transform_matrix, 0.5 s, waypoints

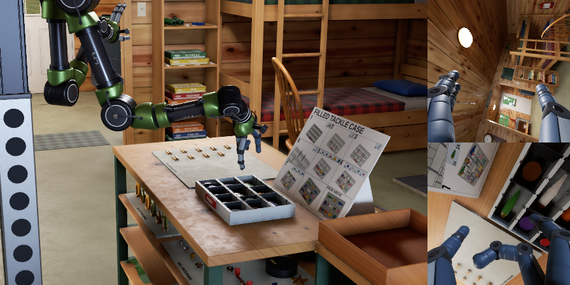R 596 -347 117, 18 12 -98, -81 -55 -21, 62, tips 0 -61 146, 12 59 147, -12 -22 98. L 410 587 478, 64 71 29, 19 22 -96, 126, tips 0 75 145, 12 -74 147, -12 -74 147. Base. Camera -245 -2220 718, 35 90 -26, 94 -35 1
right matrix: 0.560 -0.809 0.181 0.596 -0.829 -0.548 0.116 -0.347 0.005 -0.215 -0.977 0.117; gripper: 0.062; thumb: 0.000 -0.061 0.146; index: 0.012 0.059 0.147; middle: -0.012 -0.022 0.098
left matrix: 0.742 0.195 0.641 0.410 -0.670 0.219 0.709 0.587 -0.002 -0.956 0.293 0.478; gripper: 0.126; thumb: 0.000 0.075 0.145; index: 0.012 -0.074 0.147; middle: -0.012 -0.074 0.147
base: 0.000 0.000 0.000

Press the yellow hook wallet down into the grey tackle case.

right matrix: 0.722 -0.684 -0.107 0.455 -0.692 -0.714 -0.105 -0.513 -0.004 0.150 -0.989 0.104; thumb: 0.000 -0.060 0.145
left matrix: 0.743 0.194 0.641 0.410 -0.670 0.218 0.710 0.586 -0.002 -0.956 0.292 0.478
